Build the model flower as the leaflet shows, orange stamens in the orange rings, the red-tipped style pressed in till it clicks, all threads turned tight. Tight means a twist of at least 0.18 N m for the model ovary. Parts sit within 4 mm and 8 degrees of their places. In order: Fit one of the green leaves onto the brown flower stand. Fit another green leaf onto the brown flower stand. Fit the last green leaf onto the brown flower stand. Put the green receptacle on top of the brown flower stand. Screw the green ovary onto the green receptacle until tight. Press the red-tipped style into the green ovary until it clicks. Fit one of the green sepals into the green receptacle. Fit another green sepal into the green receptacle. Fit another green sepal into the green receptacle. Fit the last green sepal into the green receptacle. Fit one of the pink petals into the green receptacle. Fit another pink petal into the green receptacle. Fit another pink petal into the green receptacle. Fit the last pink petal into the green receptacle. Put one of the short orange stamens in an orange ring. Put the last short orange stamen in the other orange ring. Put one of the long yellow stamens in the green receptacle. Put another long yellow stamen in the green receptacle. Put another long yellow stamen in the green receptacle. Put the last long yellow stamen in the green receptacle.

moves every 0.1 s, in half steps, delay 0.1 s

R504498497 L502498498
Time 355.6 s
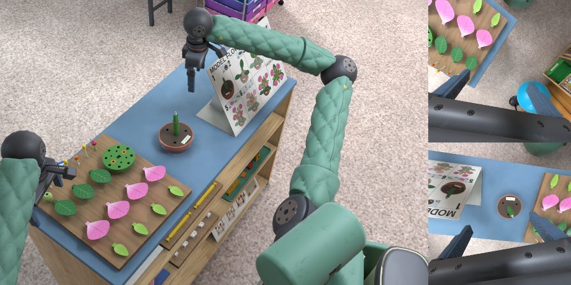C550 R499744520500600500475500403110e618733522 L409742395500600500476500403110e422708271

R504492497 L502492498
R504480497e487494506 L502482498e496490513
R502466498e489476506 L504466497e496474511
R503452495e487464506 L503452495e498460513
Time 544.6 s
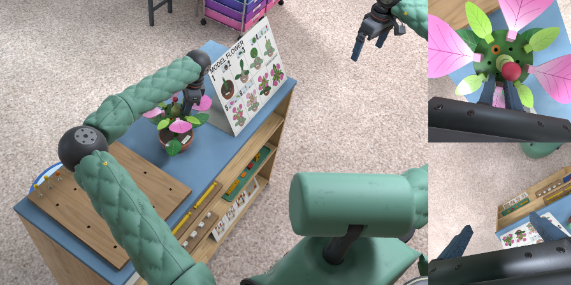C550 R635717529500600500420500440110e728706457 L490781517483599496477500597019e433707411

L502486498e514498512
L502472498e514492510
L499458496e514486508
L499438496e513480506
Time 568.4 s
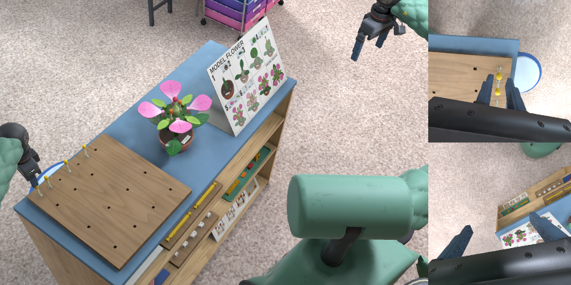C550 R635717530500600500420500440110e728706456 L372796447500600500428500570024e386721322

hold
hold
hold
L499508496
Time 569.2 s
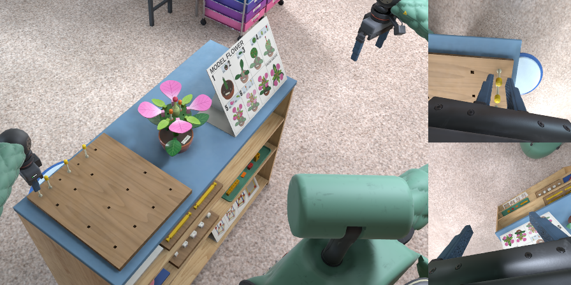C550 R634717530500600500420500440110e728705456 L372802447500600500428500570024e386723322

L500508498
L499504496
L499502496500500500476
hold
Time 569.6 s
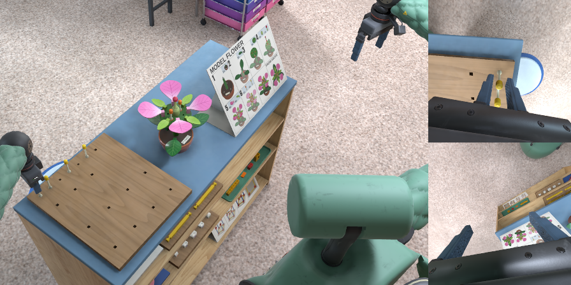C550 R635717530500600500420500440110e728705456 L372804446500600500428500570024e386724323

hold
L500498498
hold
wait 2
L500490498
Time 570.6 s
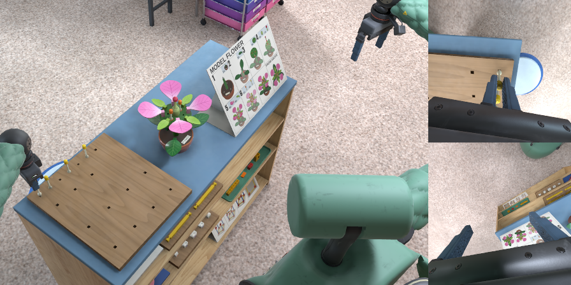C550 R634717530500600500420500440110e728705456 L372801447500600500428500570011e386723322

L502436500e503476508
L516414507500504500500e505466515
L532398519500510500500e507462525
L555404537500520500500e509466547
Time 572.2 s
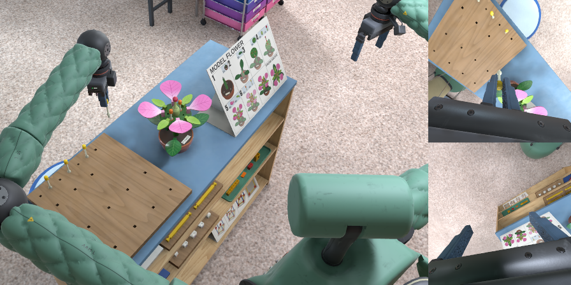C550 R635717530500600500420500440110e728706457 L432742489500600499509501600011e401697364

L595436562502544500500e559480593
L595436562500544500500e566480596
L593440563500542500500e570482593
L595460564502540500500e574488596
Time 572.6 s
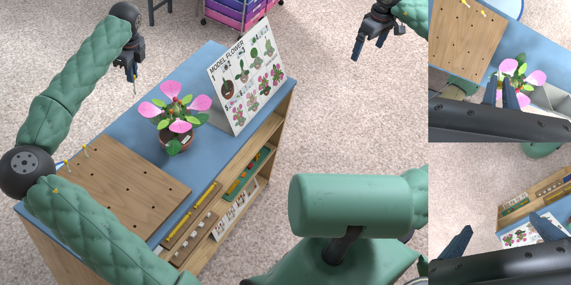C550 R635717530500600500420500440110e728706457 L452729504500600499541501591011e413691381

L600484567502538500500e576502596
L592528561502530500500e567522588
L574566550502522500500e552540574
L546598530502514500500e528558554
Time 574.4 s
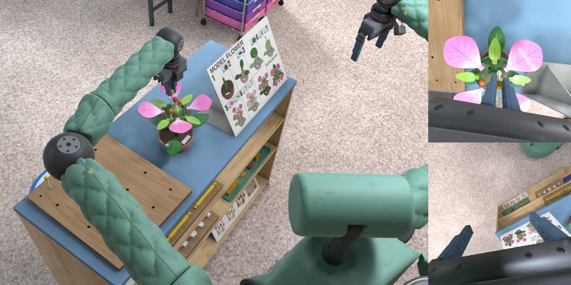C550 R635717530500600500420500440110e728706457 L478763522500600500566500575011e427707405

L499514496
L499514496500502500500
L500510498
L500510498
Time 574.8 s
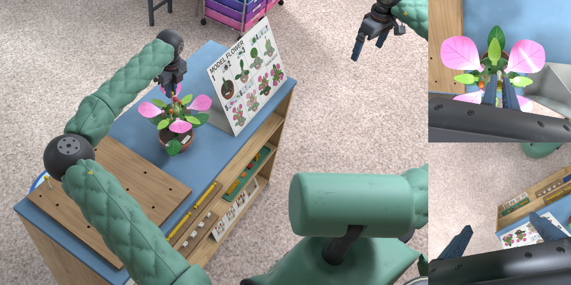C550 R635717530500600500420500440110e728706457 L478766522500600500567500574011e427708405

L499512496
L499512496
L499510496
hold
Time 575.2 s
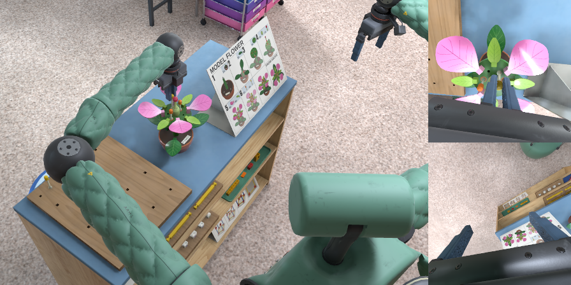C550 R635717530500600500420500440110e728706457 L478769522500600500567500574011e426710405

L500500498
hold
L499498496
hold
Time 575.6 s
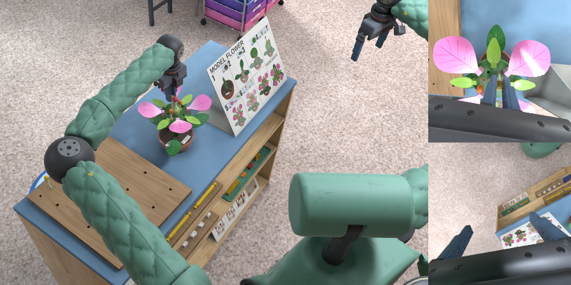C550 R635717529500600500420500440110e728706457 L478770522500600500567500574011e426711405

hold
L499498496500500500510
L499498496500500500507
hold
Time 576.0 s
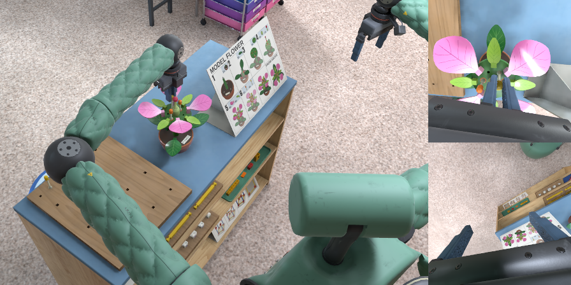C550 R635717530500600500420500440110e728706457 L478770522500600500567500574015e426711405

hold
L502492498
L502486498
L499474496
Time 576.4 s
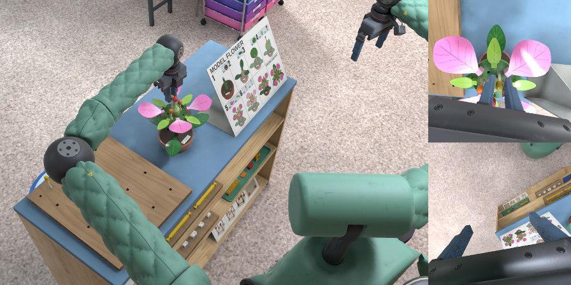C550 R635717530500600500420500440110e728706457 L478770522500600500567500574018e426711405

L499458496e514484510
L499438496e516474507
L497418494e518466509
L483408485500494500506e510464498
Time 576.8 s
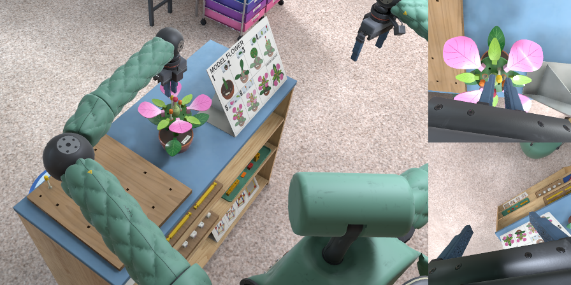C550 R634717530500600500420500440110e728705457 L478761522500600500567500574018e427706404

L460400473500488500500e497458482
L435418455500482500500e477470463
L414446440500474500500e460484448
L402488432500468500500e451502442
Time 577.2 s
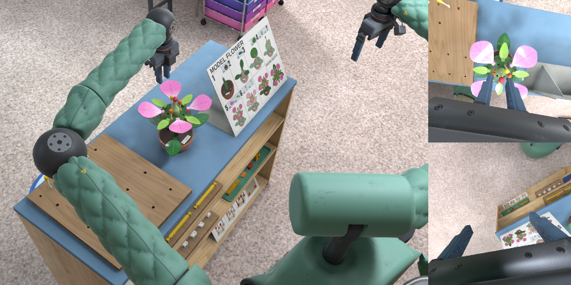C550 R635717530500600500420500440110e728706457 L470743516500600500561500579024e423696397

L403520434500466500500e449518442
L407540435500466498500e451524442
L409546437500464498500
L409544437500464500500
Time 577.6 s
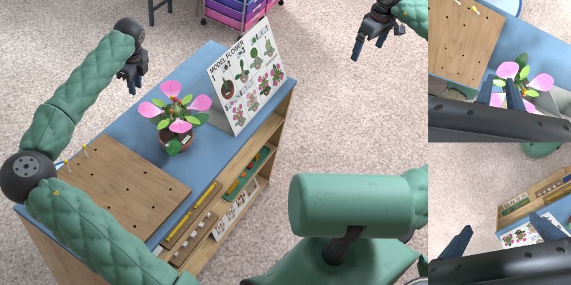C550 R634717529500600500420500440110e728706457 L448746502500600500539500592024e410698381

L405546434500464502500e458530438
L407544434500466500500e465522443
L402546432498464500500e467526441
L405548434500464500500e469532443
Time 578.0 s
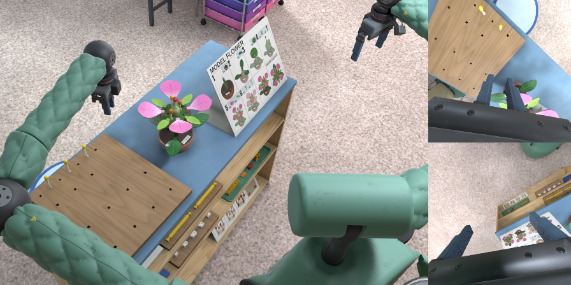C550 R635717530500600500420500440110e728706456 L428756489500600500513500599024e400703364

L405548436500464500500e472534444
L407546435500464500500e476528447
L407546435500464500500e479528449
L405546434500464500500e480532447
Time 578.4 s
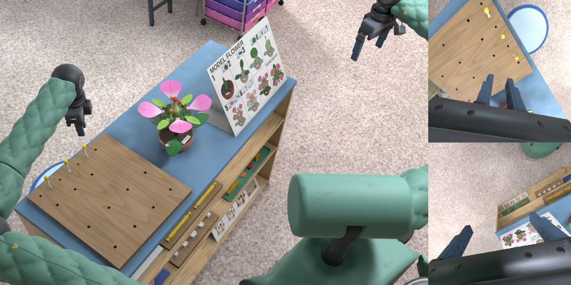C550 R634717530500600500420500440110e728705456 L408767475500600500486500599024e393708349

L407546435500468500500e484530454
L409552437500472500500e486528458
L419558444500480500500e489530463
L439562456500488500500e492534479
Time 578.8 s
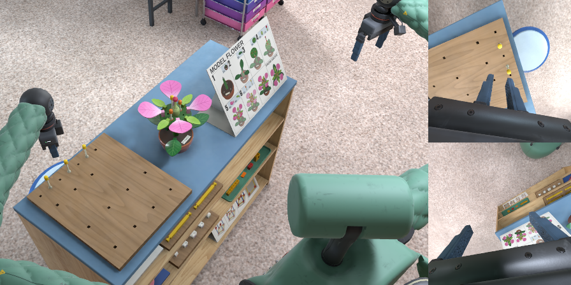C550 R634717529500600500420500440110e728705456 L387778462500600500462500592024e389714335

L460566471e495534495
L481556487
L493546493500500502500
L497530496
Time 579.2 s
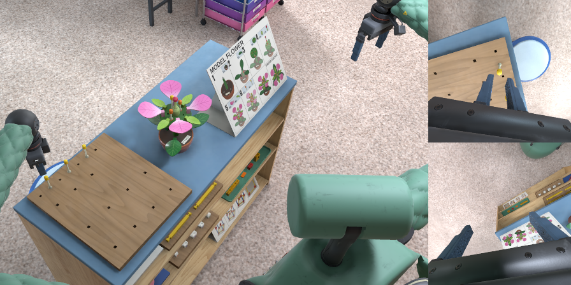C550 R634717530500600500420500440110e729706456 L378792456501600500457500590024e387720330

L501520496
L501512496
hold
hold
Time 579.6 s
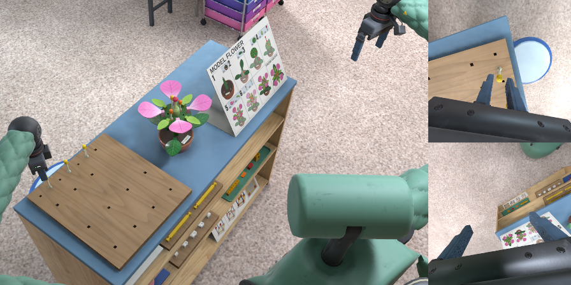C550 R634717530500600500420500440110e728706456 L378798455500600500457500590024e387723330

hold
L500508500
L498520500
L498522498
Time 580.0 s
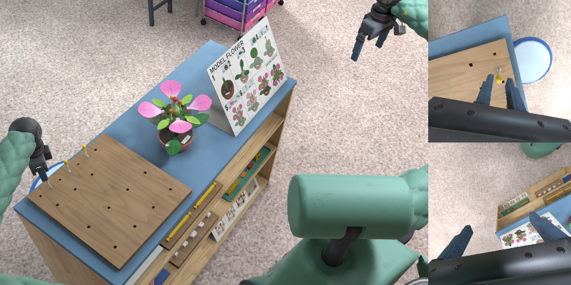C550 R635717530500600500420500440110e728706456 L378799456500600500457500590024e387723330

L499518496
L501514496
L499510496e502502514
L500504498
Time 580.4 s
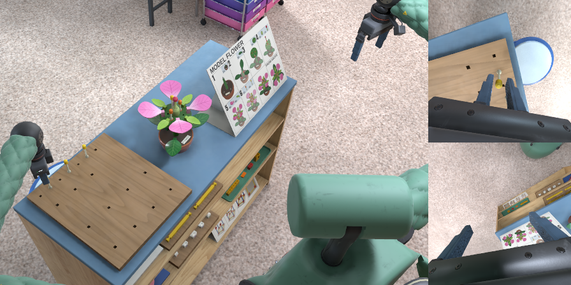C550 R634717530500600500420500440110e728706456 L378804455500600500457500590024e387726331

L500500498500498500476
L500500498
hold
hold
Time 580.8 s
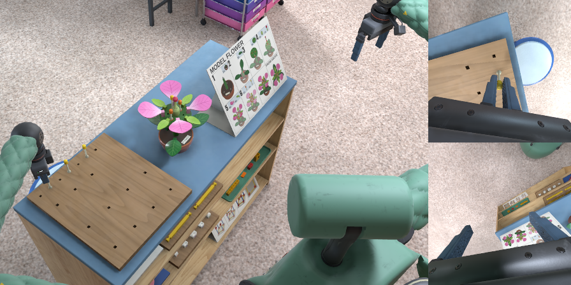C550 R635717530500600500420500440110e728706457 L378804456500600500456500590012e387725331

hold
L499492496
L499484496
L500476498
L502470498
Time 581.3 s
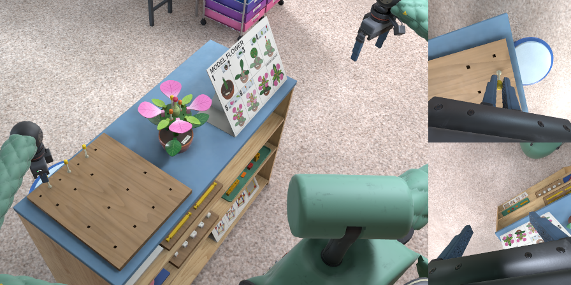C550 R634717530500600500420500440110e728706457 L378802456500600500456500590012e387725331

L504456499
L509438503
L527422513e507468525
L549414526e510460535
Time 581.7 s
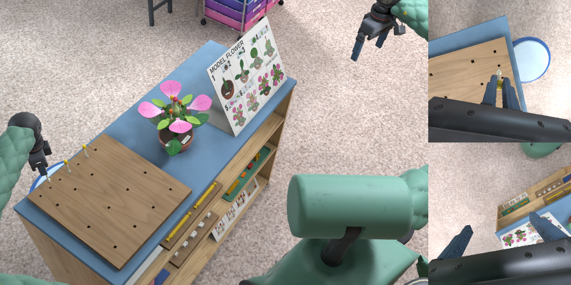C550 R634717530500600500420500440110e728706457 L379792456500600500456500590012e387721330

L571412542e514464552
L582420550e517468562
L588424551e520466565
L590424551e523468569
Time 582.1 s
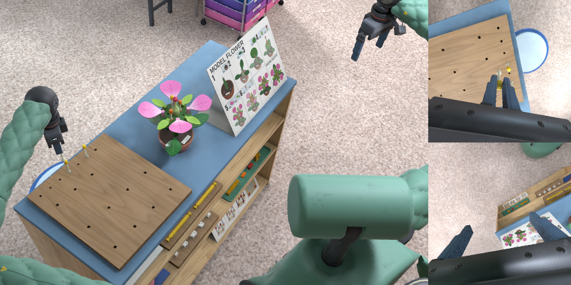C550 R635717530500600500420500440110e728706457 L395774466500600500456500590012e390712338

L588422551500498498500e525468573
L588422551e530466574
L590422551e534462577
L588426549500498500500e536466575
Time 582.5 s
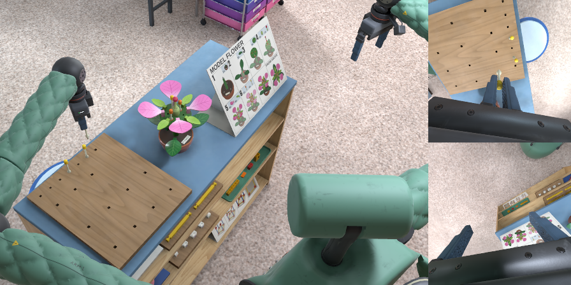C550 R634717530500600500420500440110e728706457 L414758478500600500455500589012e395704351

L589420553e541464578
L588422551e545464579
L588422551e548466577
L588424549502498500500e553466578
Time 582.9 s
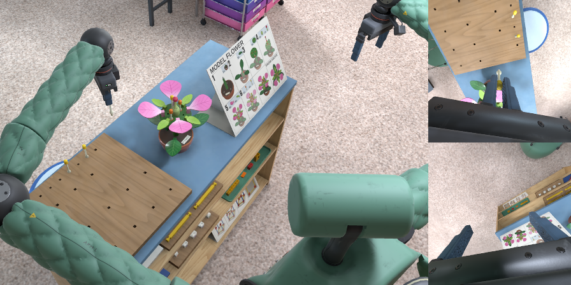C550 R635717530500600500420500440110e728705457 L434741490500600499454501589012e403695365

L588424551e559464581
L591430553e564468582
L597454556e567480588
L600488557500498500500e567494590
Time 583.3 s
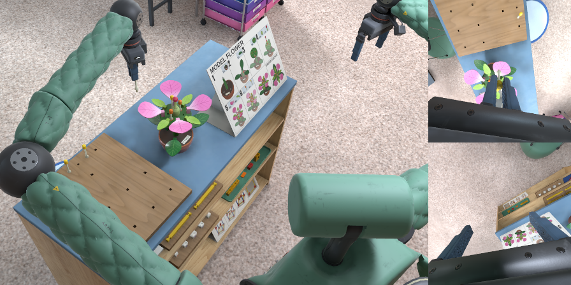C550 R635717530500600500420500440110e728706457 L454726502500600500454500589012e414686380

L593534554e558518585
L575572545e543536571
L545600526e521552551
L520606509e504560532
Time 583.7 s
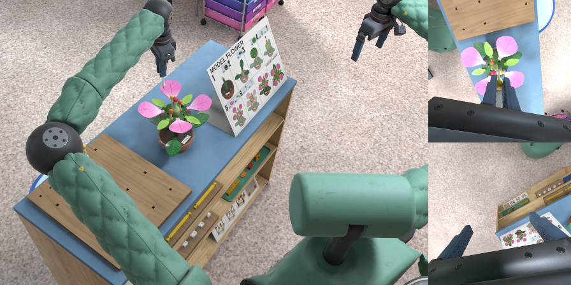C550 R635717530500600500420500440110e728706457 L473737514500600499453501588012e425687395

L506598497e498556523
L501584496e499548518
L499558496
L502544498
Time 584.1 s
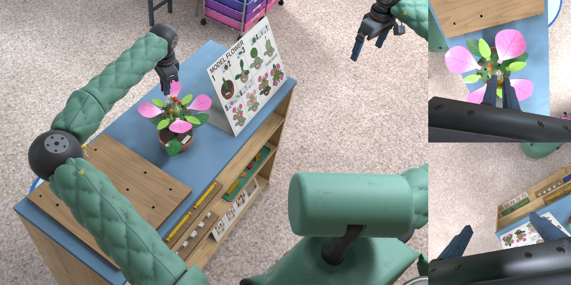C550 R634717529500600500420500440110e728706457 L474757515500600500453500588012e423697397

L502528498
L499518496
hold
hold
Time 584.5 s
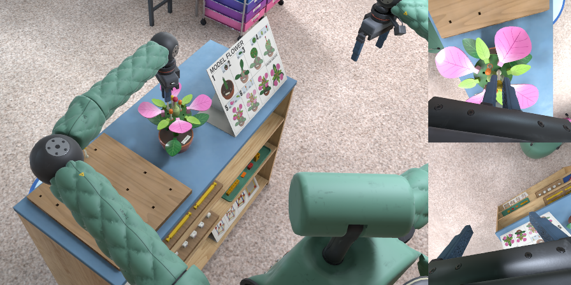C550 R635717530500600500420500440110e728706457 L474763515500600500453500588012e422701398

hold
hold
L500506498
L500512500
L500514498
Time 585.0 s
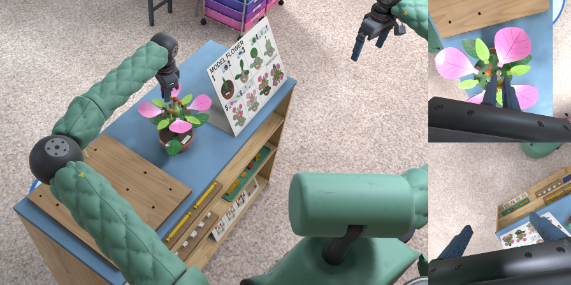C550 R635717529500600500420500440110e728706457 L474764515500600500453500588012e422702398

L500512498
L499512496
L499512496e511508514
L499514496502500502500e508508511
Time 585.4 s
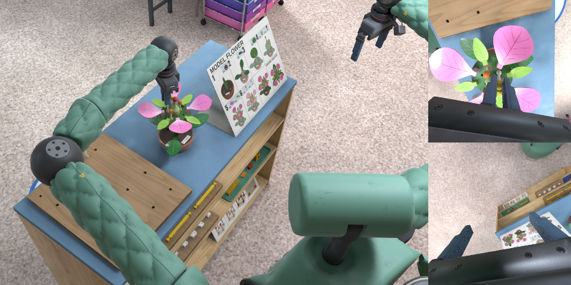C550 R635717530500600500420500440110e728706457 L474767515500600500453501588012e422704399

L500508498
L500504498
L500500498
hold
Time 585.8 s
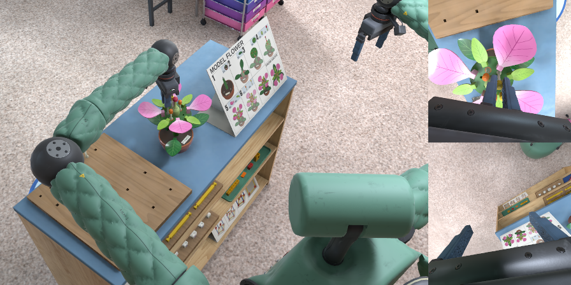C550 R635717529500600500420500440110e728706457 L474770515500600500453500588012e422704399

hold
L500500498500500500510
L500500498500500500507
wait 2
L499490496
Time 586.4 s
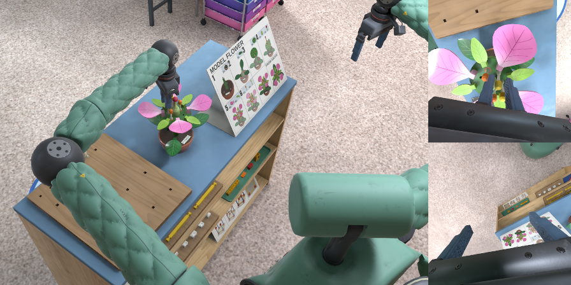C550 R635717530500600500420500440110e728706457 L474770515500600500453500588018e422704399

L499482496
L501470496
L501458496
L497438496e514480508
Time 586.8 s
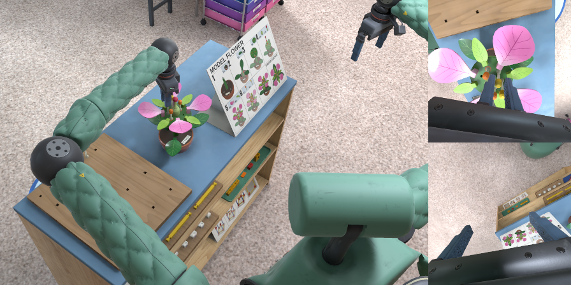C550 R635717529500600500420500440110e728706457 L474767515500600500453500588019e422703399

L495418495500498500500e515468503
L481402487500490500506e509460494
L456402471500482500500e496460478
L425418459500470500500e481468463
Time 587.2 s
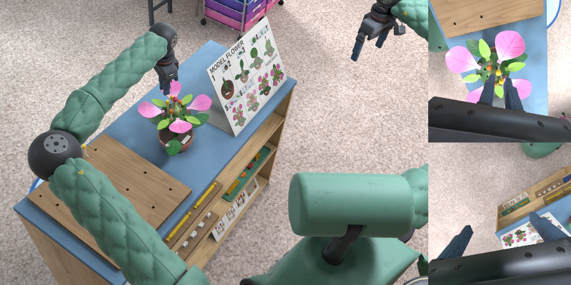C550 R635717530500600500420500440110e728706457 L472752514500600500450500587019e423695396

L403454446500458500500e466486449
L394496444500450500500e459500444
L397530446500450500500e456520445
L403554448500450500500e459530453
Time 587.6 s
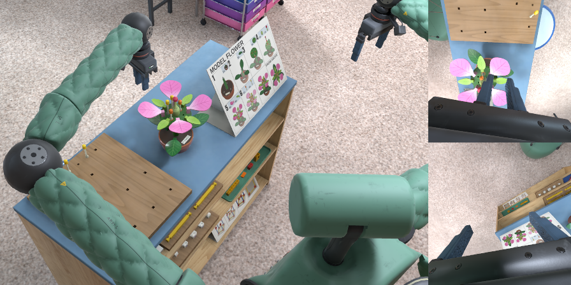C550 R634717529500600500420500440110e728706457 L453741504500600500427499569025e414690382

L408564450500450500500e461532454
L405562448500448500500e463532454
L405564448500450500500e467532455
L407564448500452500500e470536459
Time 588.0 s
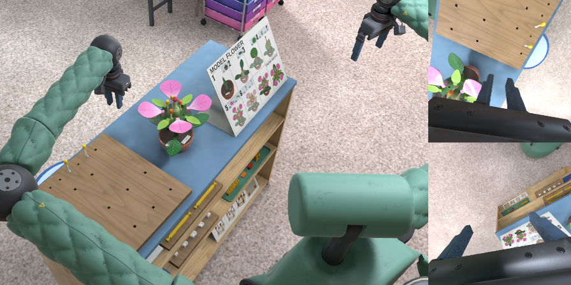C550 R635717530500600500420500440110e728705457 L433755494500600500407500536025e404695369

L403566448500448500500e472536458
L405564448500450500500e475536462
L405564448500450500500e477536462
L412564451500458500500e480538467
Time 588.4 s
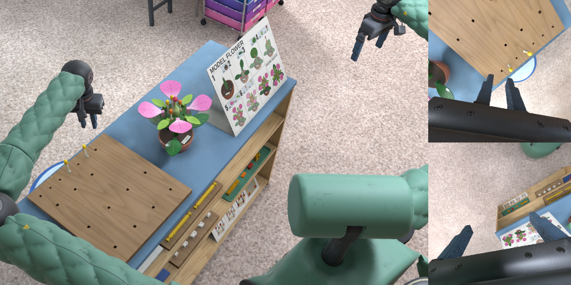C550 R634717529500600500420500440110e728706457 L412770483500600500400500499025e397701357

L414570452500466500500e483538471
L432570461500478500500
L459564477
L479558487500498502500
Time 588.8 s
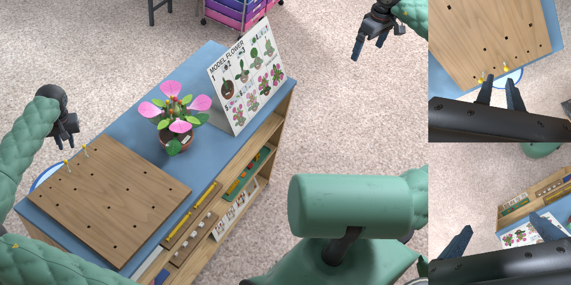C550 R634716529500600500420500440110e728706457 L394785473500600500404500474025e393709348

L493546493
L497532496
L499520496e503512518
L499512496e505504515
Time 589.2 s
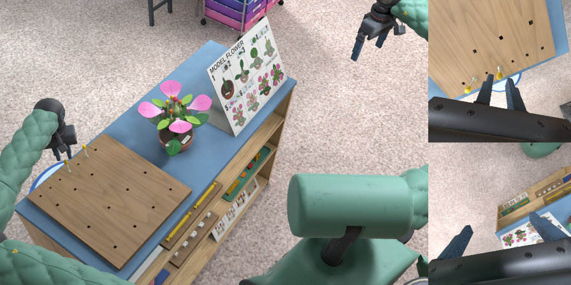C550 R635717530500600500420500440110e728706457 L391796472499600500404499473025e392714347

Re491510516 L500502498e503506516
hold
hold
hold
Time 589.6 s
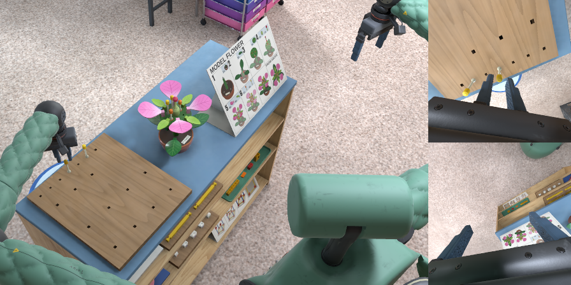C550 R635717530500600500420500440110e728705456 L391797472499600500404499473025e392714348

L499510496
L499522496502500498500
L499524496
L500518498
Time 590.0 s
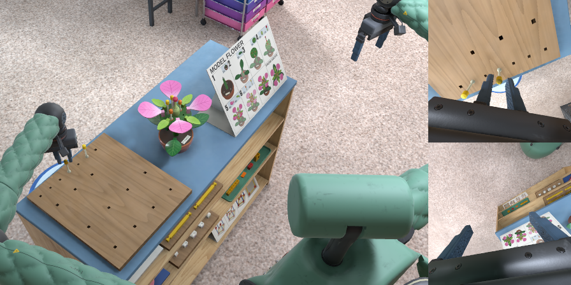C550 R635717530500600500420500440110e728705456 L391800472500600500404500473025e391716348

L500512498
L500510498
hold
L500502498500500500476
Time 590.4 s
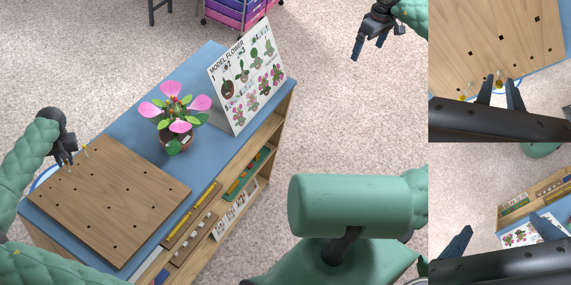C550 R635717530500600500420500440110e728705456 L391804472501600501404501473025e391718348

hold
hold
hold
L501496496
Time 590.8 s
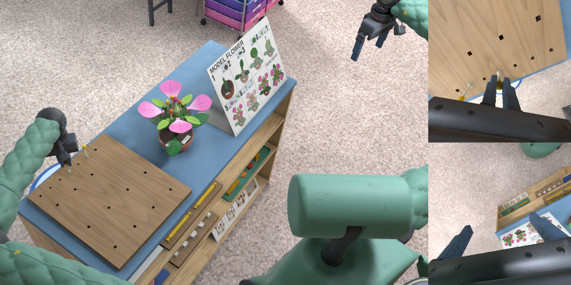C550 R634717530500600500420500440110e728705456 L391805472501600500404501473011e391718348

hold
hold
L499490496
L500482498
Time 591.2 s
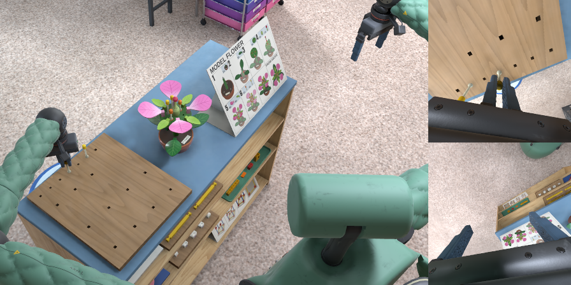C550 R634717530500600500420500440110e728705456 L391804472500600501404500473011e391718348

L500478498
L502474498e505492517
L502460498e506480511
L506444499
